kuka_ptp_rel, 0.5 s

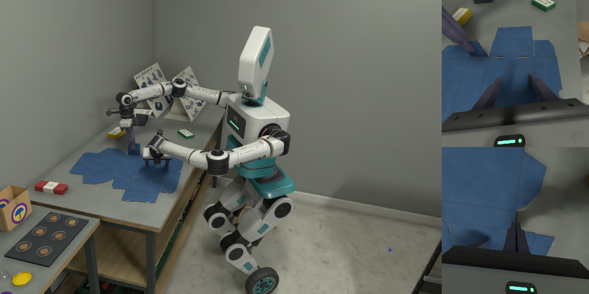R joints 104 22 -115 47 -62 91 43, 589 -239 852, -13 5 -99, -38 -92 0, 2. L joints 86 15 -93 73 -60 58 -55, 495 -101 820, -13 -64 -76, -98 20 0, 80. Torso joints 240. Base. Camera 790 1279 1663, -37 -81 -46, -92 37 9

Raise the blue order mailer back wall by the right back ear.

R: PTP_REL {A1 11.34, A2 9.17, A3 -6.85, A4 31.84, A5 -10.73, A6 -16.57, A7 20.04}
R: GRIP(0.1)
L: PTP_REL {A1 0.01, A2 -0.03, A3 0.02, A4 -0.06, A5 0.03, A6 0.05, A7 -0.01}
